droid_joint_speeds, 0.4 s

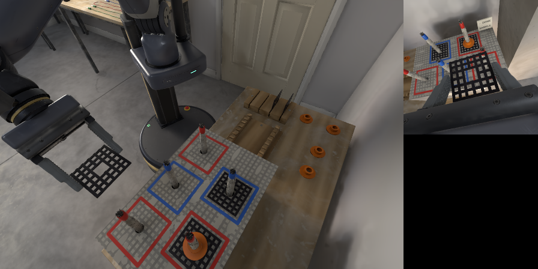R joints 45 47 62 52 64 88, 600 -323 316, 68 33 -66, 44 -90 0, 78. Torso joints 473. Base. Camera 850 -227 609, -56 27 -79, 50 86 -6

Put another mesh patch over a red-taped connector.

[0.11, 0.17, -0.27, 0.01, 0.08, 0.06, 0.36, 0.000, 0.000, 0.000, 0.000]
